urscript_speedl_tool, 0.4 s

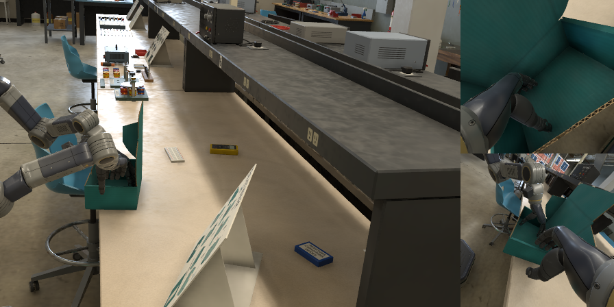R -333 629 1448, -11 96 27, 5 -26 96, 57, tips 15 11 124, 21 83 125, 4 83 126, -12 83 122, -27 86 109. L -346 724 1660, -4 100 1, -100 -4 4, 94, tips 15 8 124, 21 -101 126, 4 -101 125, -12 -101 121, -28 -99 105. Base. Camera 1623, 2 33 94, 100 -7 0

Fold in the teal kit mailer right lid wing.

speedl(in_tool([0.009, -0.063, -0.033, -0.33, 0.34, 0.54]), a=5) # right
rq_move(102) # right
set_thumb([0.000, 0.000, 0.000]) # right
set_index([0.000, 0.000, 0.000]) # right
set_middle([0.000, 0.000, 0.000]) # right
set_ring([0.000, 0.000, 0.000]) # right
set_little([0.000, 0.000, 0.000]) # right
speedl(in_tool([0.001, 0.000, 0.000, 0.00, 0.00, 0.00]), a=5) # left
rq_move(8) # left
set_thumb([0.000, 0.000, 0.000]) # left
set_index([0.000, 0.000, 0.000]) # left
set_middle([0.000, 0.000, 0.000]) # left
set_ring([0.000, 0.000, 0.000]) # left
set_little([0.000, 0.000, 0.000]) # left
set_base([0.000, 0.000, 0.000])
